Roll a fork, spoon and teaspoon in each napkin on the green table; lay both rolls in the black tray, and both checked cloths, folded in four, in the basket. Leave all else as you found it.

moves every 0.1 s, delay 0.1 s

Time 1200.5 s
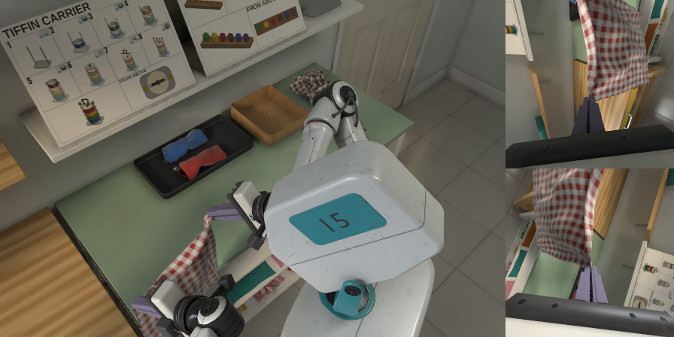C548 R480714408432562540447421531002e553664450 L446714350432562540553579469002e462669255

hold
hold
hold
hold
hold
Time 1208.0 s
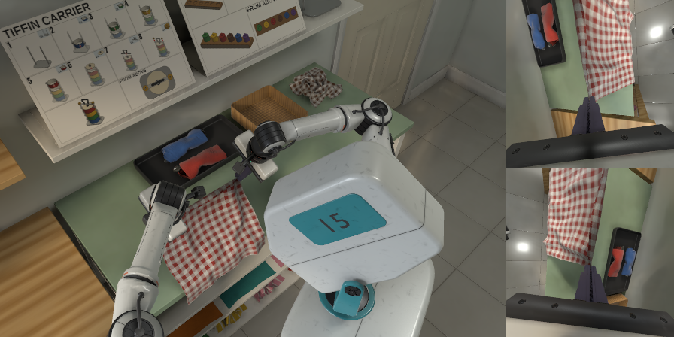C548 R496739460472590533441456568002e583690467 L442739414472590533559544432002e457677316

R492508510 L491508510501500501500
R493507508 L492507508
R494507507501500501500 L494506507
R495505505 L495505505
R497502504 L497503503
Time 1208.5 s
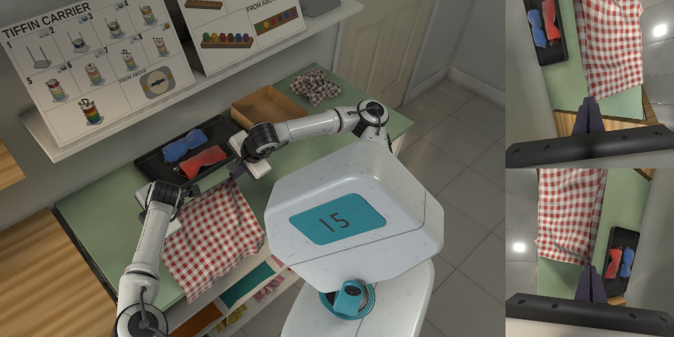C548 R491744465471589534442455567002e581692468 L438743419471589534558545432002e457681321

R499501502
hold
L500500500
hold
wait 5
R499500501 L498500501
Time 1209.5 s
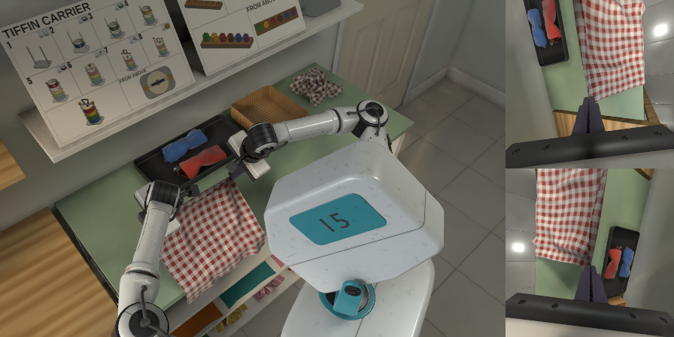C548 R491744466470589535442454567002e581692468 L437744420471589534558545432002e458682321

R497499503 L497499503
R495499506 L495499505
R494499507 L494499507
R494499508 L494500507
R494499508 L493500507
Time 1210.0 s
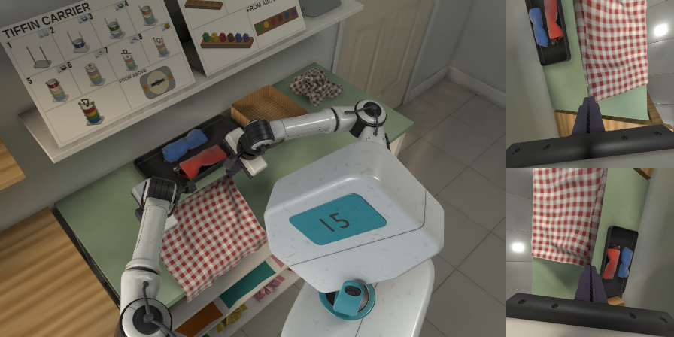C548 R489744468470589534442455567002e580692468 L435744422471589534558545432002e459683324

R494499507 L493499507
R494500507 L494499507
R494500507 L494500507
R495500506 L495500506
R496500504 L496500504
